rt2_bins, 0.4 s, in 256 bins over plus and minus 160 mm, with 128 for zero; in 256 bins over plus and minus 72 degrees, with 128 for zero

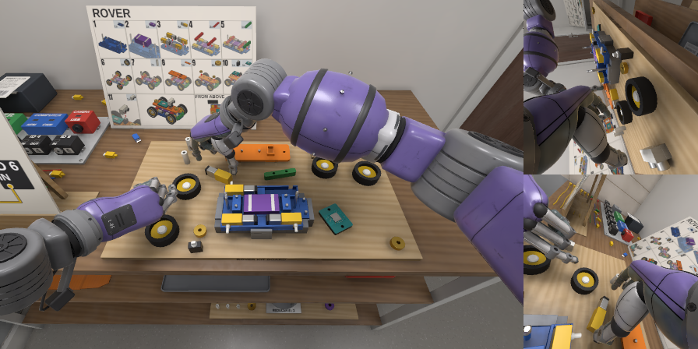R 539 103 865, 0 0 -100, 45 89 0, 52, tips 15 1 124, 15 92 126, 7 43 74, -10 40 66. L 450 218 874, 83 22 -50, -26 97 0, 47, tips 15 -4 124, 15 -89 125, 6 -44 74, -10 -40 66. Base. Head 0 50. Camera 179 0 1255, 64 0 -77, 0 -100 0

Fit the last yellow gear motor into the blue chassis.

0 128 128 119 128 128 128 118 128 128 128 128 127 128 128 128 128 128 128 128 128 128 128 128 128 128 131 128 128 128 128 128 128 128 128 128 128 128 128 128 128 128 128 128
